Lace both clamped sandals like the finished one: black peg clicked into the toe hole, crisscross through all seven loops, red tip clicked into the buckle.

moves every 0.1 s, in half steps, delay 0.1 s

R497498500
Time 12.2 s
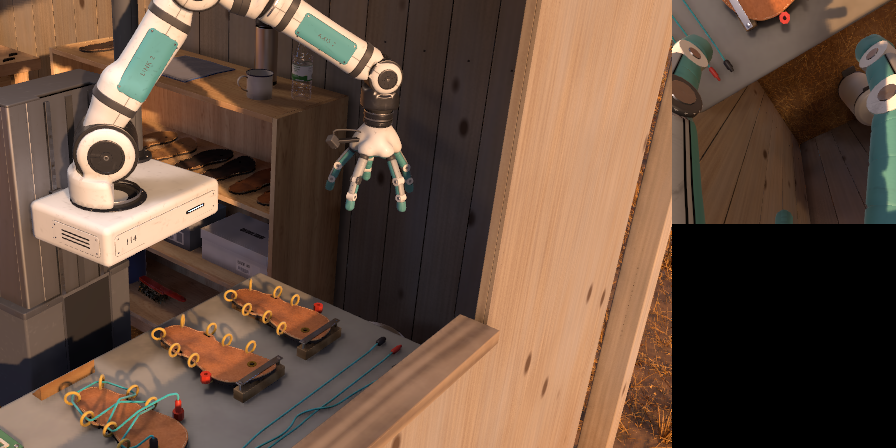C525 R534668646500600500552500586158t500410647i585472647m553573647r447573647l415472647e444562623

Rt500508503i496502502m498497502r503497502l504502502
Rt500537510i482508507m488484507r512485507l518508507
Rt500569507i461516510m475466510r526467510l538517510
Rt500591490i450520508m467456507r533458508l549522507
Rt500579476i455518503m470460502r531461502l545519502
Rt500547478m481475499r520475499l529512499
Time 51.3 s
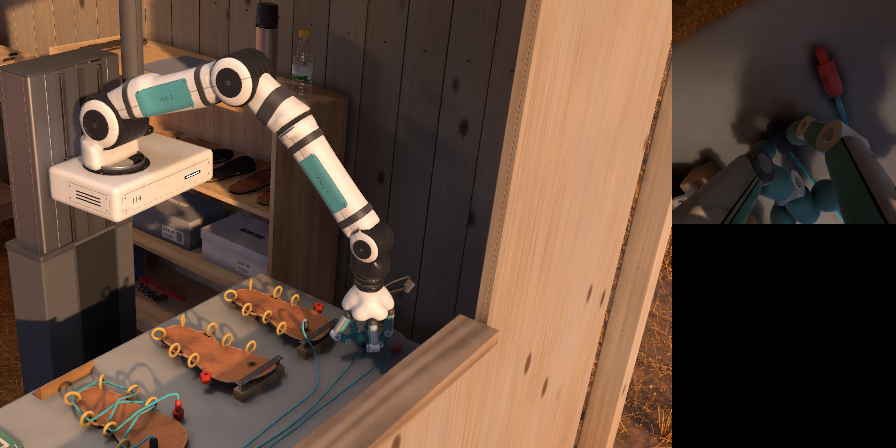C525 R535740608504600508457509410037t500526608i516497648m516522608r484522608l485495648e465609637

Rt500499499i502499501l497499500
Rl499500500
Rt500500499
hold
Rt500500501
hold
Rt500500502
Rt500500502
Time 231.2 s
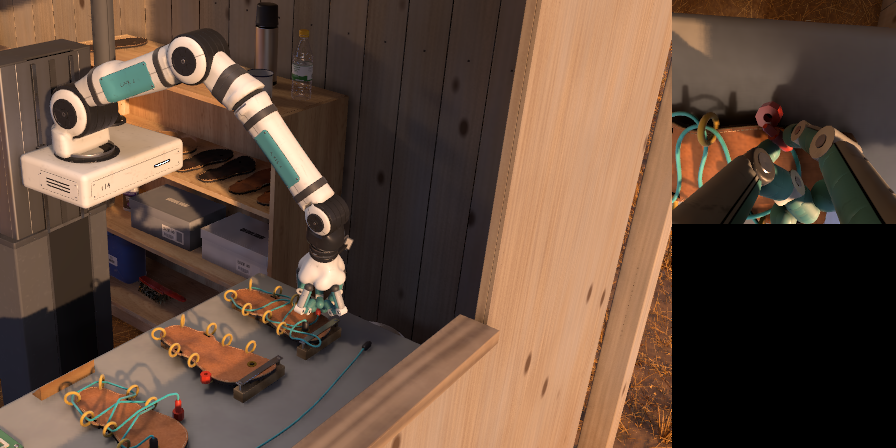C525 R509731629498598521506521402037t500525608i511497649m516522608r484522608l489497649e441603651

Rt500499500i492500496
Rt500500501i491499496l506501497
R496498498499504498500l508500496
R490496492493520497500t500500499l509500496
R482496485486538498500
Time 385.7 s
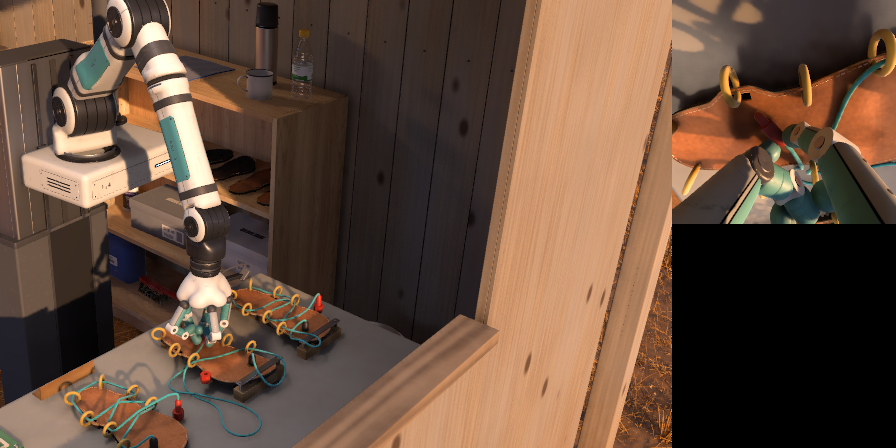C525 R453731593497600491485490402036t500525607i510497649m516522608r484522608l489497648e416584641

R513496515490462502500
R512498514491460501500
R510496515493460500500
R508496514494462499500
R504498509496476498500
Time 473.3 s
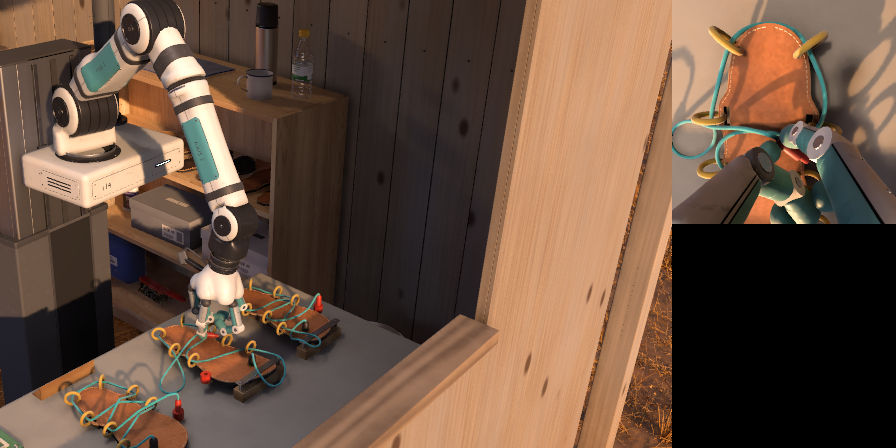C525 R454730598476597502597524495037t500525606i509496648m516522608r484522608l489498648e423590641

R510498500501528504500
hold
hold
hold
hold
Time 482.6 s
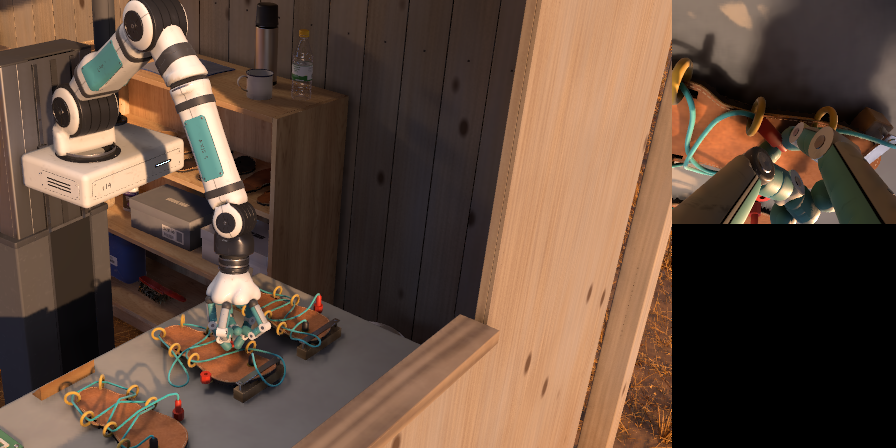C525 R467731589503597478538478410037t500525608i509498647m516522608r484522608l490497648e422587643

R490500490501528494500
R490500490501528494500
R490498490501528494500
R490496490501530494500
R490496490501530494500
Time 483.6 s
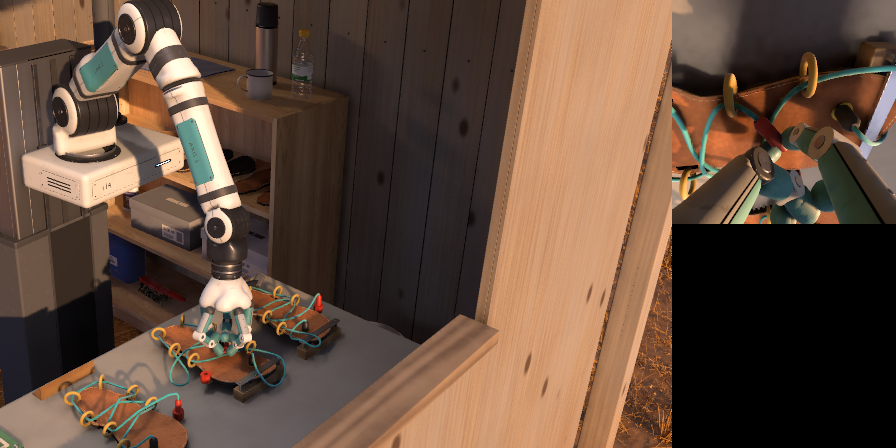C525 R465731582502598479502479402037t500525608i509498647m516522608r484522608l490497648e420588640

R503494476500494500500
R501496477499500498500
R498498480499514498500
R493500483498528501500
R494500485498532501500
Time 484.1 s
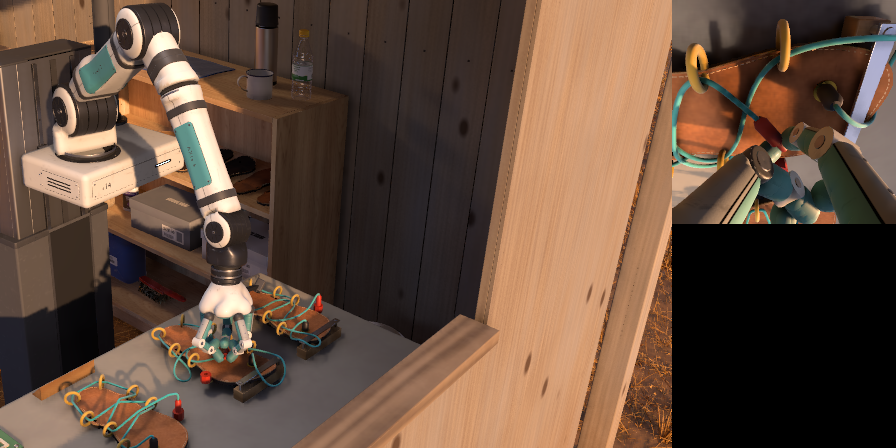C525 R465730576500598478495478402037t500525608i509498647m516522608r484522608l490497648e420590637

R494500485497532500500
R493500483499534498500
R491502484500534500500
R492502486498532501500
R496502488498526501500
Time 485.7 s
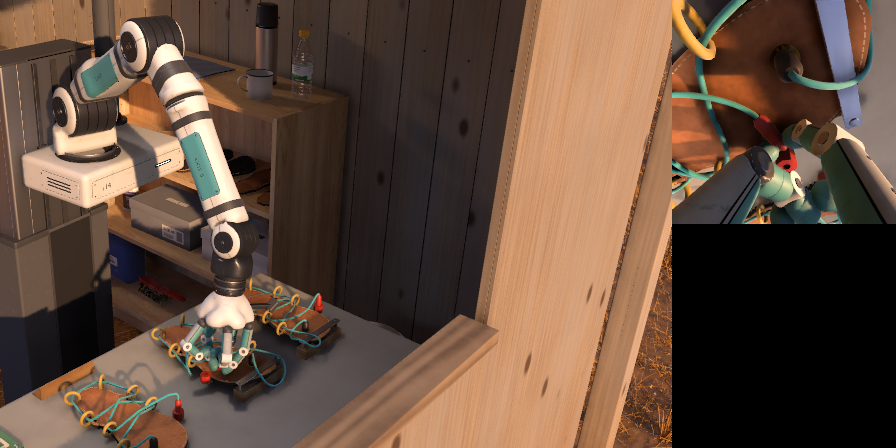C525 R463732571492597479460477411037t500525606i512497647m516522608r484522608l487496648e422595634

Rt500500502i503499500l497499500
Rt500500502i502499500
Rt500500502
Rl499499499
Rt500500499
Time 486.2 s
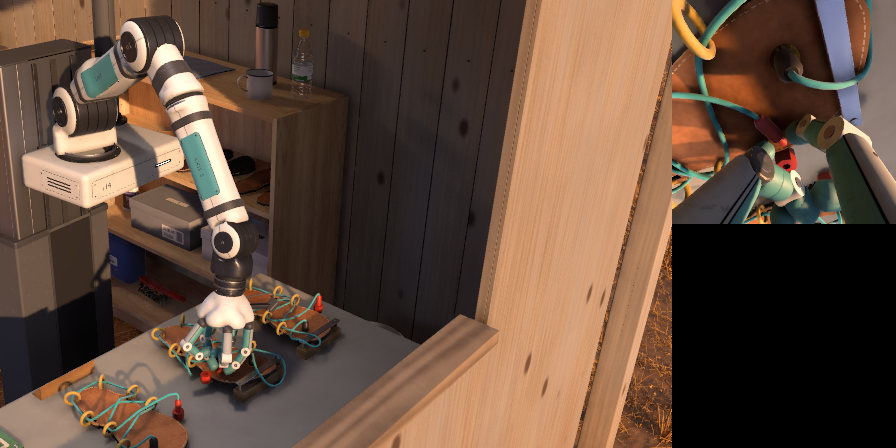C525 R463732571492597479460477411037t500525608i515495647m516522608r484522608l484495648e422595634

Rl500500499
hold
R497494500500498500500
R498478501502478499500
R500460503502456499500t500500501
R500466503504440499500
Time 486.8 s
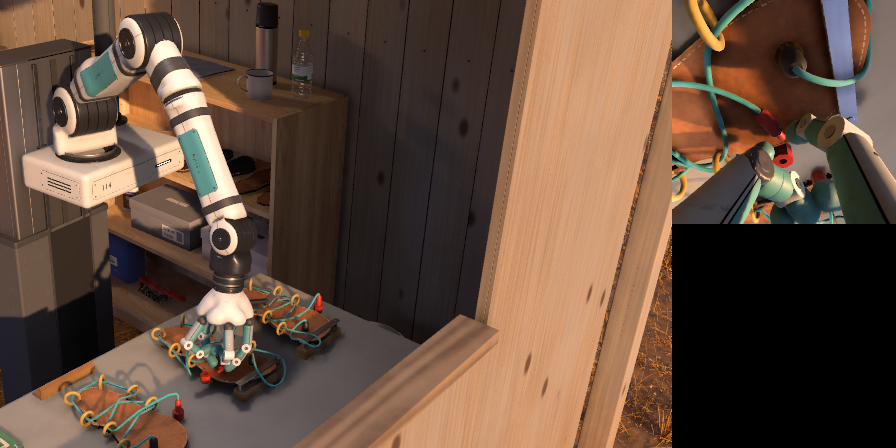C525 R463730571495598479470478407037t500525607i515495647m516522608r484522608l484495647e421593635

R500482503504430499500t500500502
R500494500504426499500
R498496501506426501500
R500498503504426502500t500499499
R500498503504426502500
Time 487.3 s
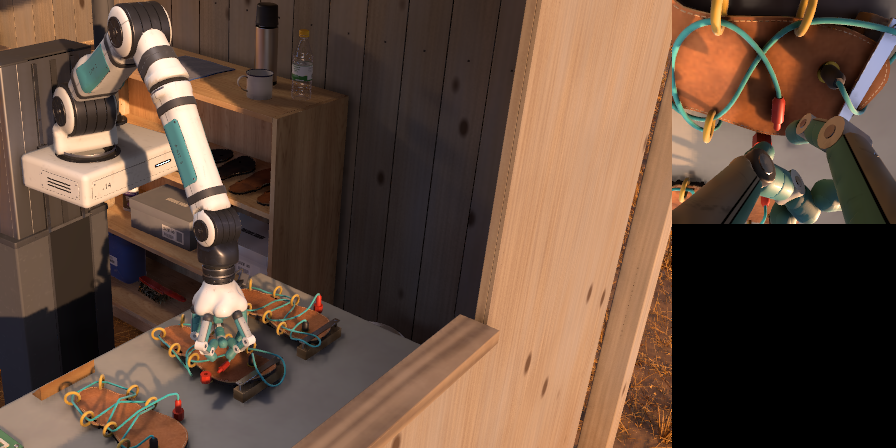C525 R464726572508598484539482409037t500525608i515495647m516522608r484522608l484495647e416589635

R500498503505424504500
R501498502505420504500t500500499
R502498503503416505500
R502498503502414503500t500500501
R501498504501412504500
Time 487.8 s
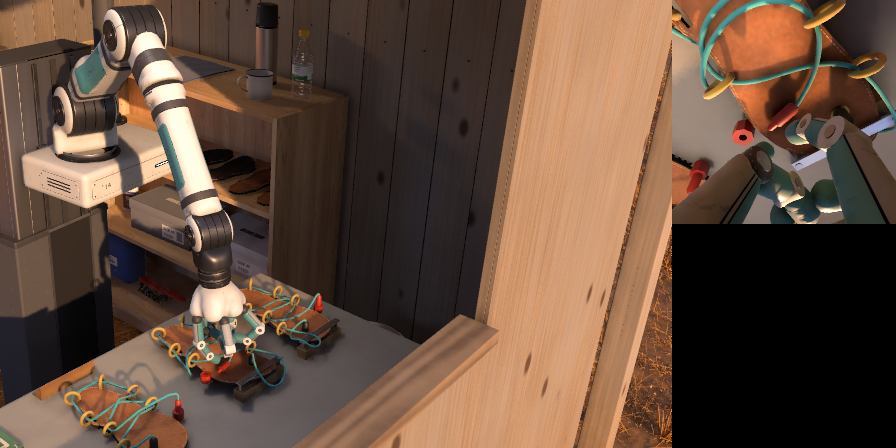C525 R465726573512599494587487452037t500525606i515495647m516522608r484522608l484495647e414590633

R501498504501412504500t500500502
R501498504500412507500t500500502
R501500504499412506500
R500500507499412506500t500500499
R500498507496412505500
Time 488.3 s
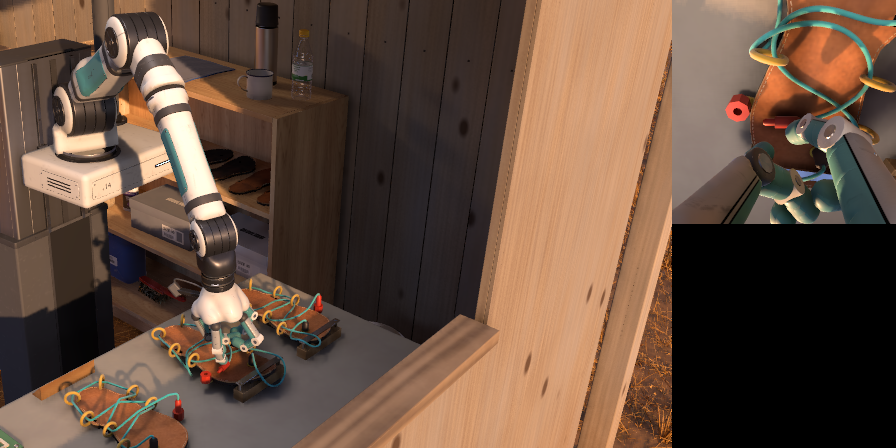C525 R465726574508600503595492530037t500525608i515495647m516522608r484522608l484495647e416593631

R499498506496412505500
R499498506495412503500t500500499
R499498506495412503500
R497502507494412502500t500500501
R497506507494414502500
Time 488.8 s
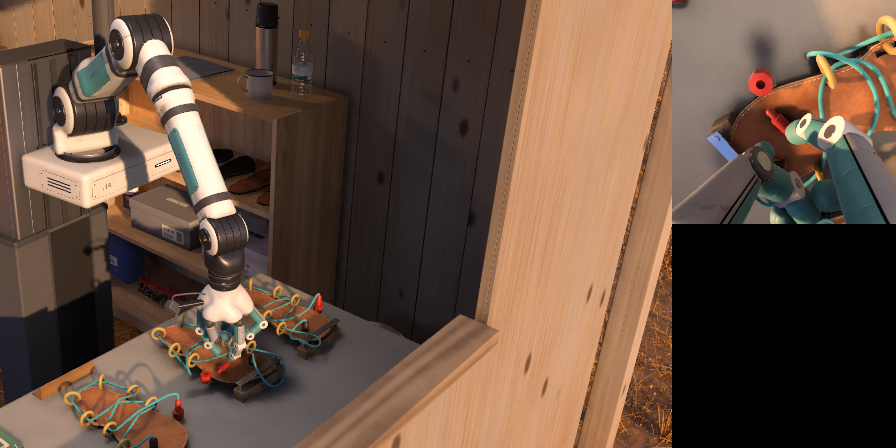C525 R465727576501600502536498593037t500525607i515495647m516522608r484522608l484495647e418594632

R499504506496442501500t500500502
R500500503497476500500t500500502
hold
Rt500500499
R497500500500502500500t500499499
R497506500500512500500
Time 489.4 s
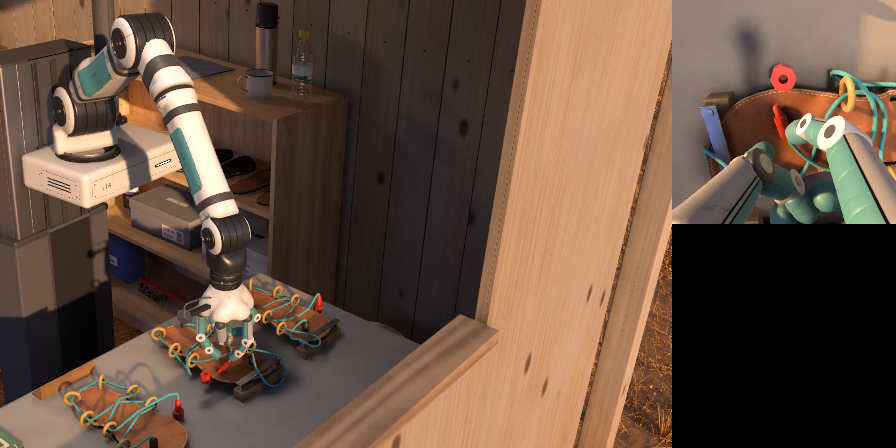C525 R465727576500600500511500599037t500526608i515495647m516522608r484522608l484495647e418593633

R497514500500524500500t500500499
R498520501503532500500
R498520501503534500500t500500501
R498516501500522500500
R498510501t500500502
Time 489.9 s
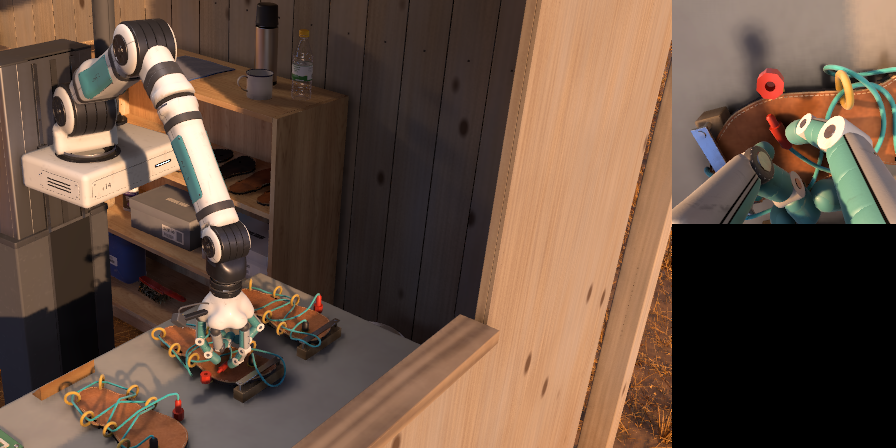C525 R465731576500600501531499595037t500525607i515495647m516522608r484522608l484495647e419596631

R498504501500502500500
hold
Rt500500498
Rt500499499
Rt500499499
Rt500500499
Ri496501500l504501500
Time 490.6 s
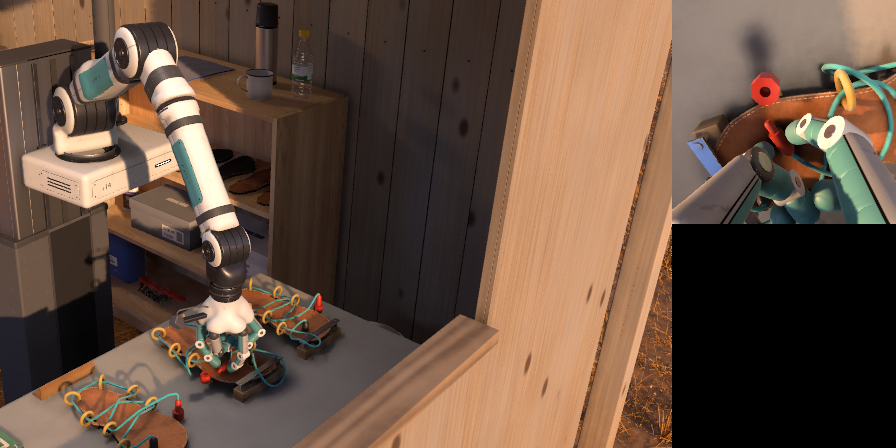C525 R465733576500600501535499594037t500525607i515495647m516522608r484522608l484495647e420597630

Rt500500501
hold
Rt500500502i496501500l504501500
Rt500500502
Ri496501500
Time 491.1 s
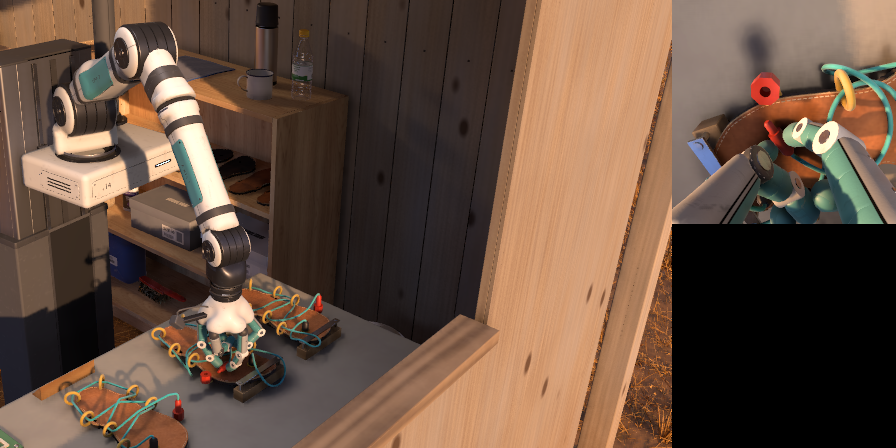C525 R465733576500600501535499594037t500525608i512496648m516522608r484522608l488496648e420597630

R498500501t500500499l504501499
Ri495501498
Ri492501496
Rt500500499l505501498
Ri492501496l506501498
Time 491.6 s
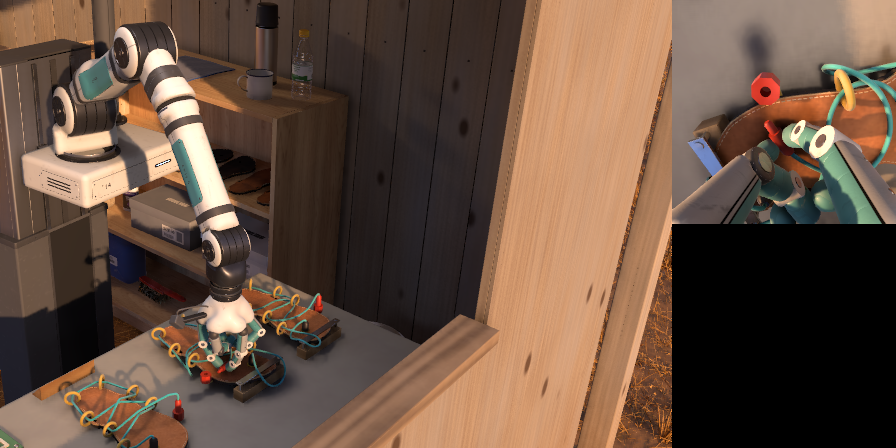C525 R465733576500600501535499594037t500525607i510497648m516522608r484522608l488497649e420597630

hold
hold
R498500501
R498498501
R498492501
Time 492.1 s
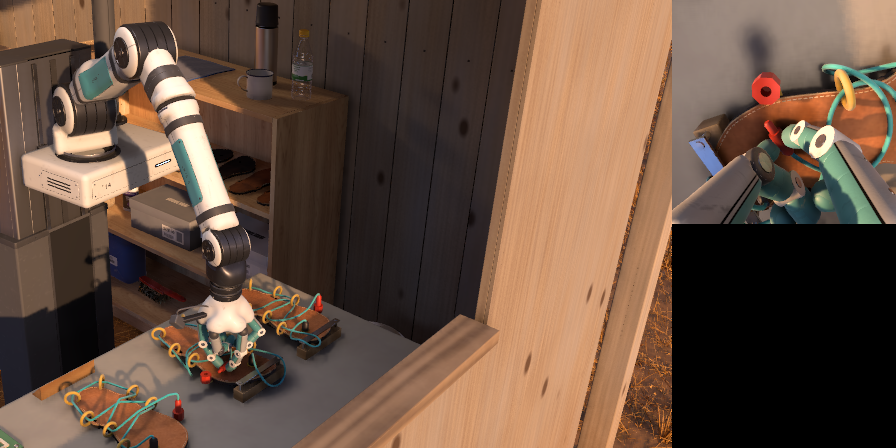C525 R465733576500600501535499594037t500525606i510497648m516522608r484522608l488497649e420597630

R497486502
R498488501
R498494501
hold
hold
R490488490499492498500
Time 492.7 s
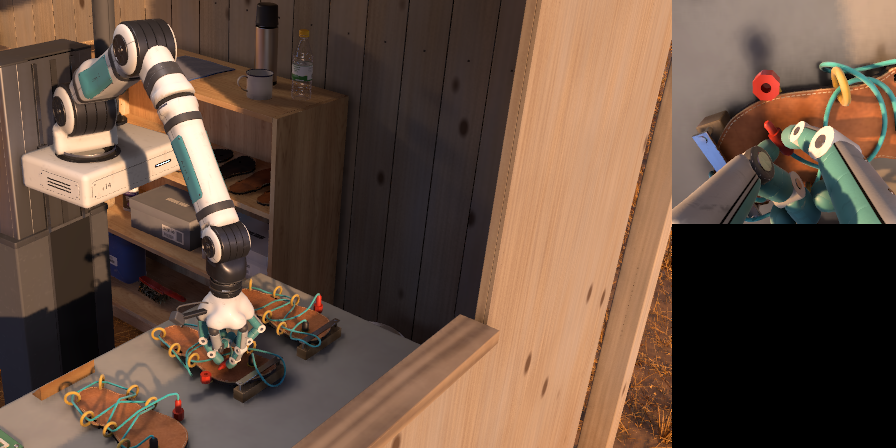C525 R465731576500600501535499594037t500525606i510497648m516522608r484522608l488497649e419596631

R482478478499484498500
R479472473502482499500
R479474473502484499500
R477478470502490499500
R478480469502494499500
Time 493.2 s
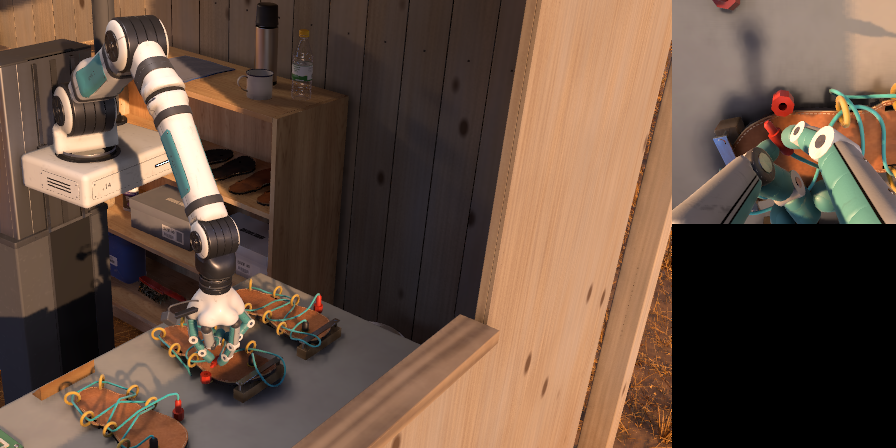C525 R460725569501600501522498597037t500525606i510497648m516522608r484522608l488497649e415594629

R479480466504498499500
R479480466504500499500
R478482464504508499500
R480484468504518499500
R488492479503532498500
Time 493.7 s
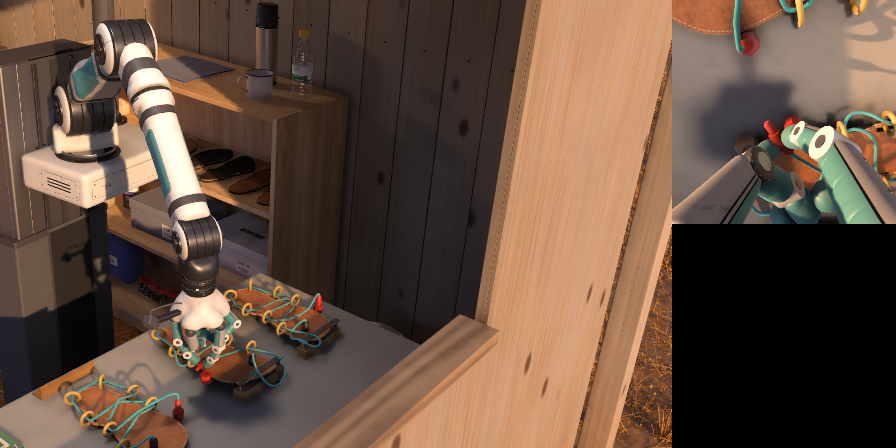C525 R455721560502600505527494596037t500525606i510497648m516522608r484522608l488497649e411596625

R497500495502542499500
R504508509498544501500
R510512518497544502500
R512514521497546502500
R512516524497544502500
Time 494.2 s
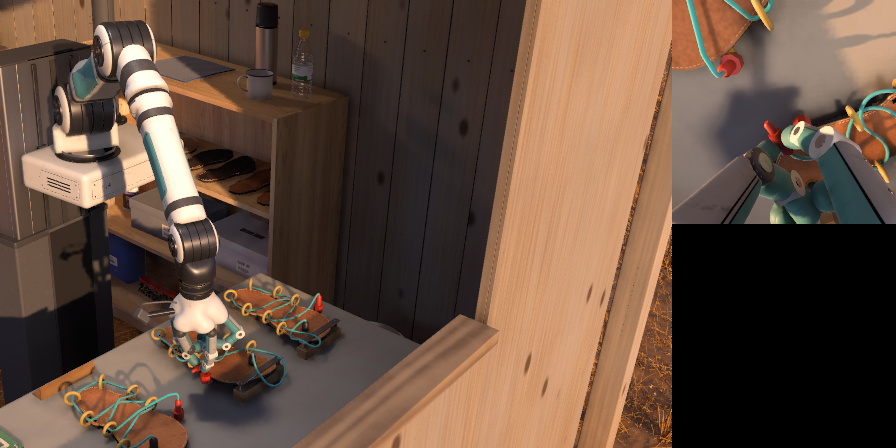C525 R457723561503600503563495578037t500525606i510497648m516522608r484522608l488497649e412596626

R510518528497536502500
R508520529497528502500
R506518525497520502500
R502514520500512503500
R501506512
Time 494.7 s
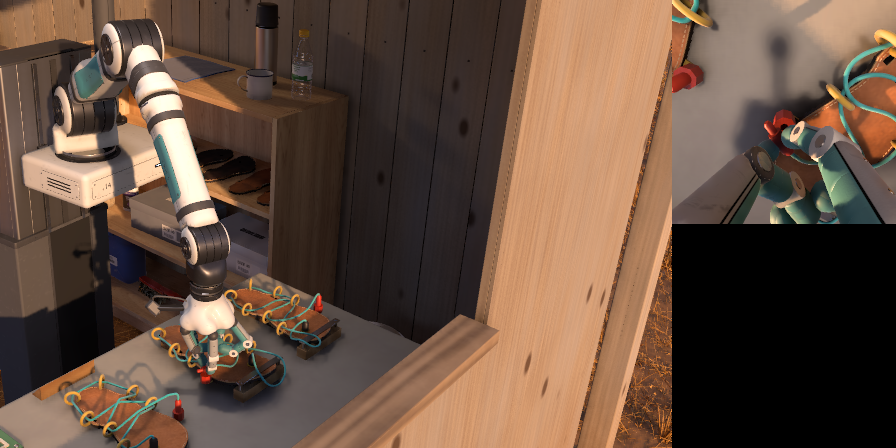C525 R459728567502600500579499561037t500525606i510497648m516522608r484522608l488497649e414595628

R499502506500502500500
hold
hold
R498502501500490500500
R497504502500482503500
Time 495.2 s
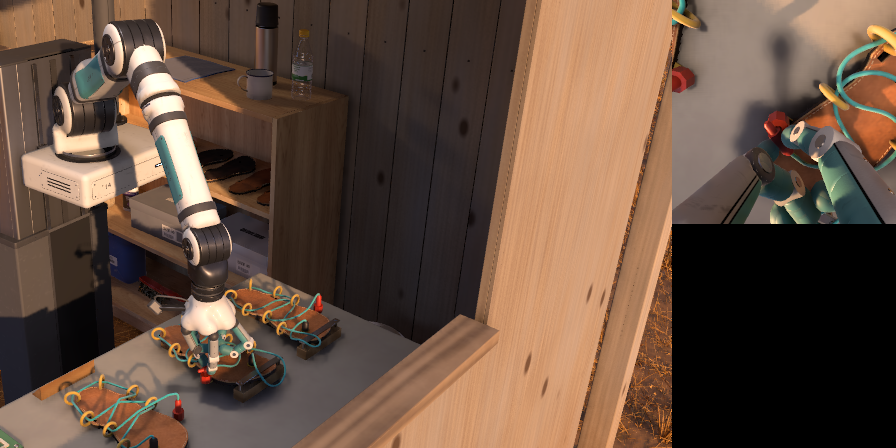C525 R459729568501600501579499562037t500525606i510497648m516522608r484522608l488497649e415596628

R497504502500486503500
R498504501500494500500
hold
hold
hold
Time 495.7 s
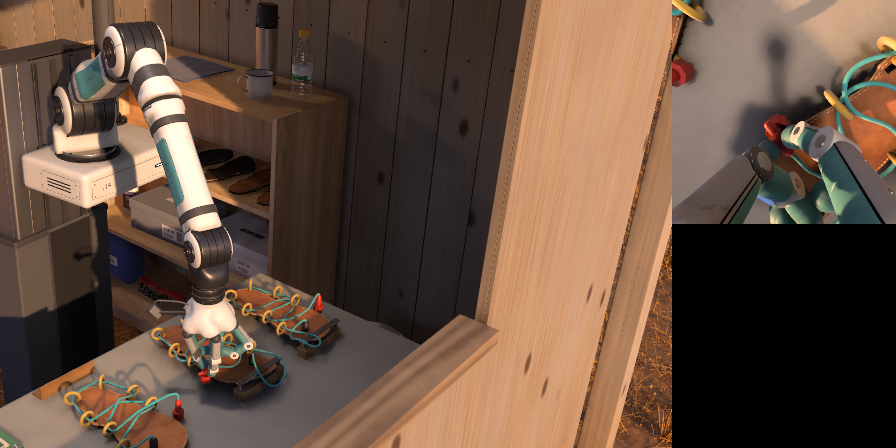C525 R458730568500600501575499567037t500525606i510497648m516522608r484522608l488497649e415596628

Rt500500502i504499500l497498500
Rt500500503l497497500
Rl497496500
Rt500500499i504499501l497497500
Rt500499499i502499500l496499500
Ri502499500l496500500
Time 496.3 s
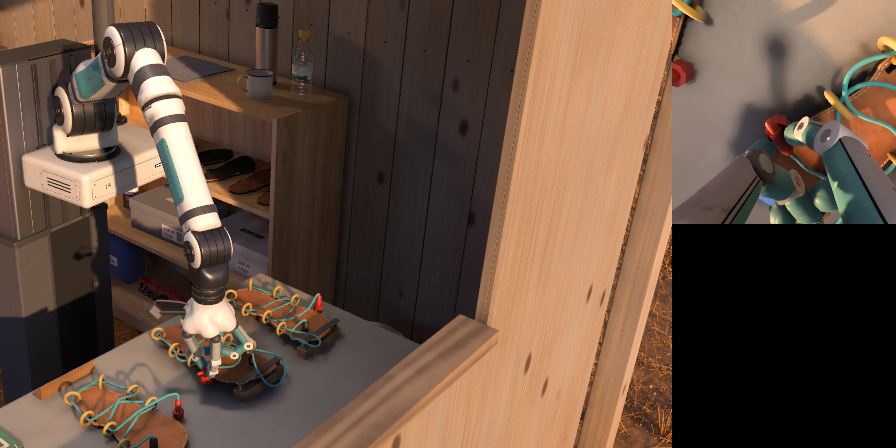C525 R458730568500600501575499567037t500526608i514496648m516522608r484522608l485493649e415597628

Rt500500499i502499500l498501500
Ri501499499l500501499
Rt500500501
Rl501501499
Rt500500502l502501498
Rt500500502
R500498503498502501500
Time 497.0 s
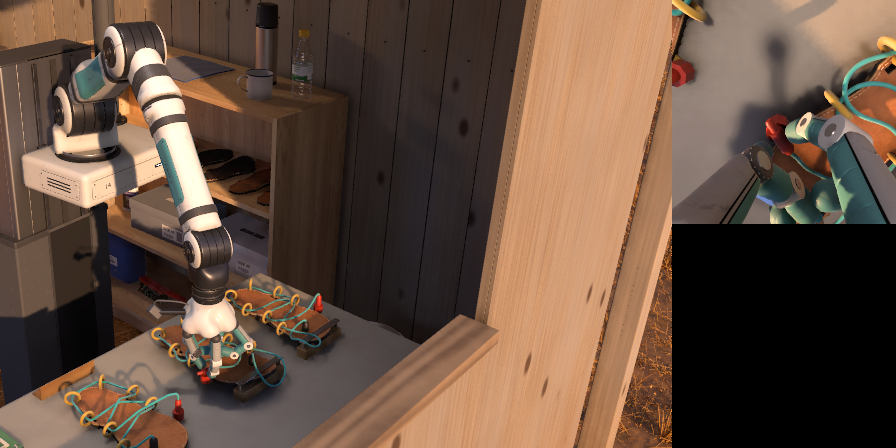C525 R458730568500600501575499567037t500525608i516495647m516522608r484522608l483495648e415597628

R503498505492506510500t500500499
R509500509484510519500t500499499
R511500509480512524500
R511500509480512524500t500500499
R509500509480508524500
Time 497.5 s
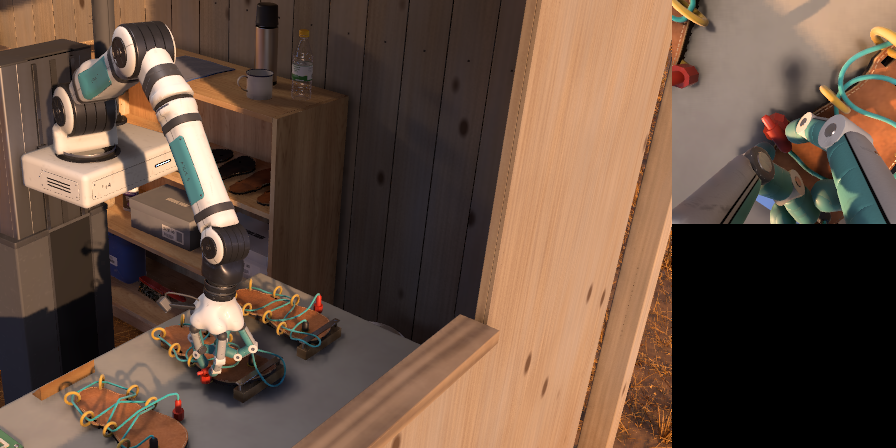C525 R460730569489599492578514561037t500525607i516495647m516522608r484521608l485495646e420597631

R507502507483504524500t500501500
R507504507483502524500t500500501
R506504505483500521500t500500502
R503504505485500518500
R502504503489500512500
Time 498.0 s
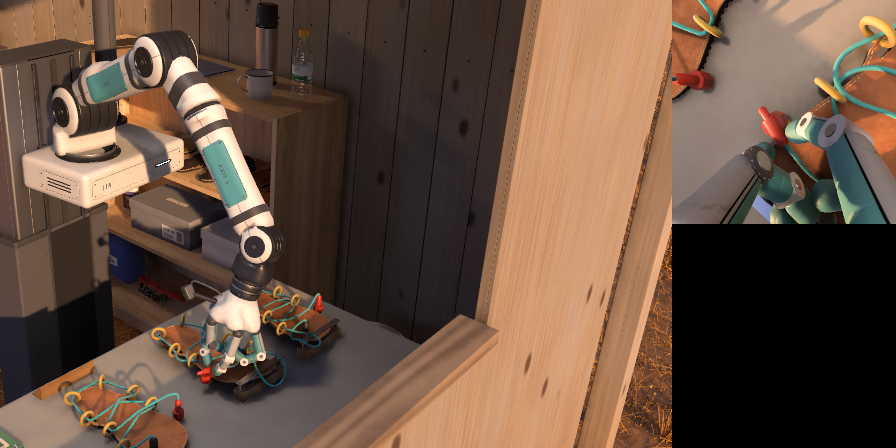C525 R462731570466591476574542553037t500525608i516495647m516522608r484522608l485495646e430603635

Rt500500499
Rt500499499
hold
Rt500500499
R497498500
R496500498t500500501
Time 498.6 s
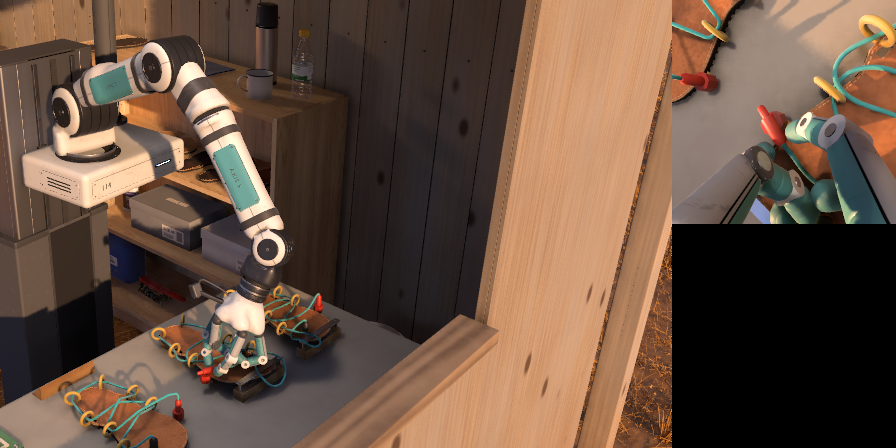C525 R462732571462589473572547552037t500525607i516495647m516522608r484522608l485495646e431604636

R494500499
Rt500500502
Rt500500502
hold
Rt500500499
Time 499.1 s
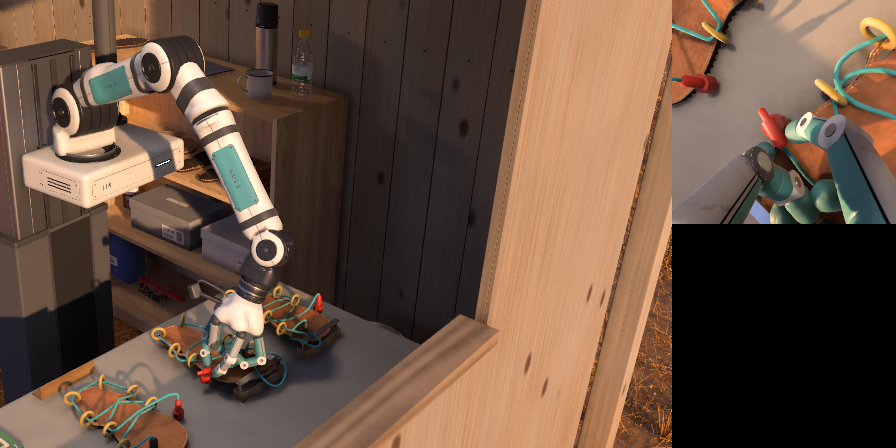C525 R462732570462589473572547552037t500525608i516495647m516522608r484522608l485495646e431604635

Ri497501500l504501500
hold
Rt500500499i497501500
Ri497501500l504501500
Rt500500501i497501500
hold
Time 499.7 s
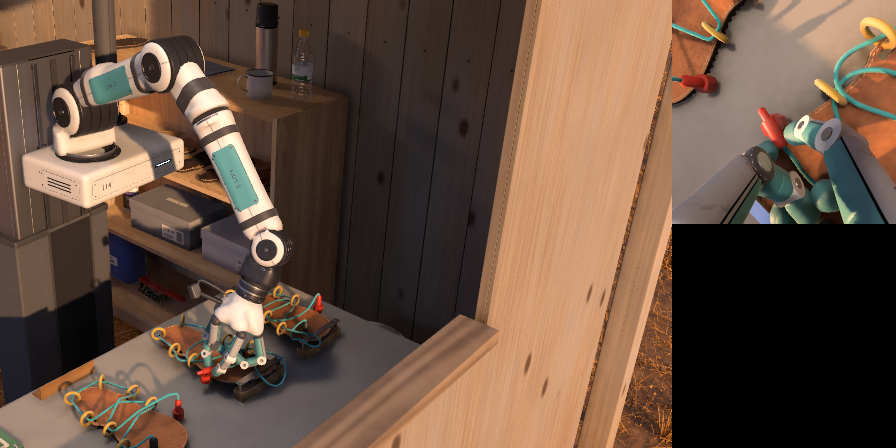C525 R462732570462589473572547552037t500525607i513496647m516522608r484522608l488496647e431604636

Rt500500502i497501500l504501500
hold
Ri496501500
Rt500499499l506501498
Ri495501498l508501496
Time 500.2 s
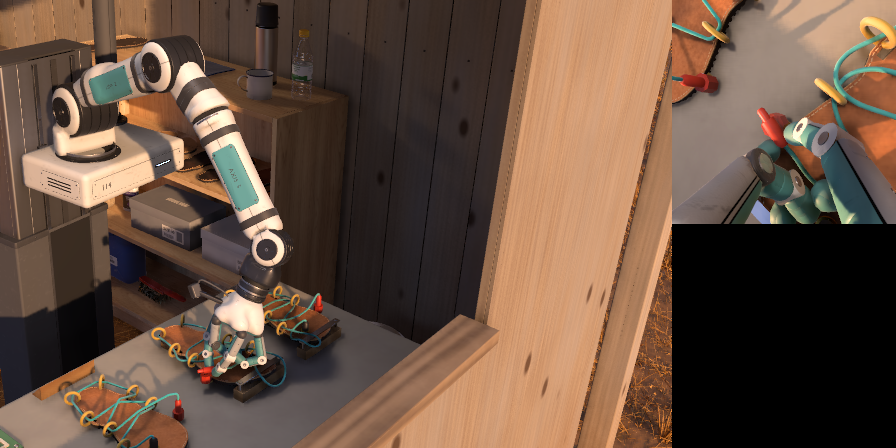C525 R462732570462589473572547552037t500526608i513496649m516522608r484522608l489497649e431604636

hold
hold
R494492499507500493500
R493482497515502480500l502499498
R495478493519508472500t500500501
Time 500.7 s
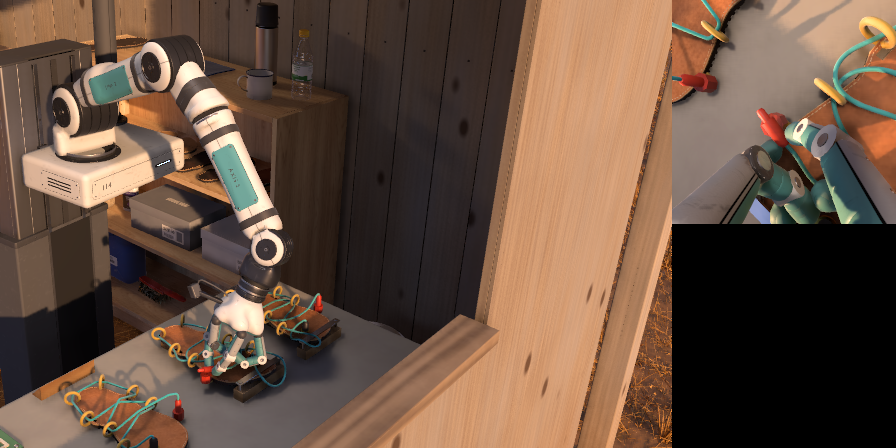C525 R461731570466591476573542553036t500525607i514497650m516522608r484522608l491498648e428601635

R497478492520514469500l503498498
R497482492518518470500t500500502l506499497
R497484492518522470500l508500497
R497486492518526470500t500500499l507501497
R494488492515526470500
